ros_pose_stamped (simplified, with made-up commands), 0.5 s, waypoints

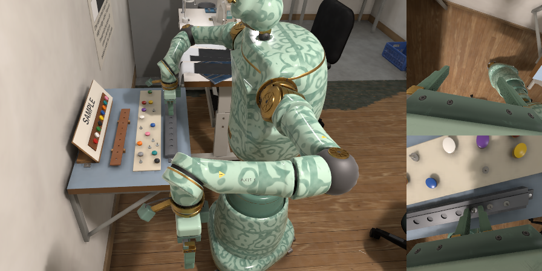R 373 -196 885, -1 0 -100, -3 -100 0, 18. L 365 546 1056, 0 0 -100, 0 -100 0, 110. Base. Camera 400 966 1712, -11 -76 -64, -99 12 3
right_pose: {position: {x: 0.3732, y: -0.1964, z: 0.8851}, orientation: {x: 1.000, y: -0.016, z: -0.006, w: 0.000}}
right_gripper: {position: 0.0184}
left_pose: {position: {x: 0.3646, y: 0.5460, z: 1.0563}, orientation: {x: 1.000, y: 0.000, z: 0.000, w: 0.000}}
left_gripper: {position: 0.1100}
base: {forward: 0.0000, left: 0.0000, turn_left: 0.000}

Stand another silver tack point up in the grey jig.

right_pose: {position: {x: 0.3945, y: -0.2094, z: 0.9046}, orientation: {x: 1.000, y: -0.016, z: -0.006, w: 0.000}}
left_pose: {position: {x: 0.3645, y: 0.5459, z: 1.0564}, orientation: {x: 1.000, y: 0.000, z: 0.000, w: 0.000}}
